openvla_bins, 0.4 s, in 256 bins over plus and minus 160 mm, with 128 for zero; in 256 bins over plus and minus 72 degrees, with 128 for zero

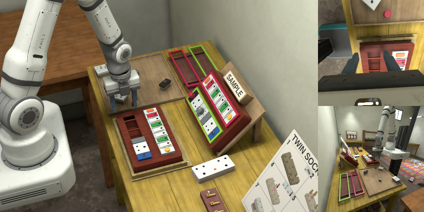R -114 -1 1756, 6 76 65, 95 -24 20, 59. Base. Camera 1225, -6 -76 -65

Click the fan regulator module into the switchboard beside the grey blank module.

95 71 196 128 126 127 137 128 128 128
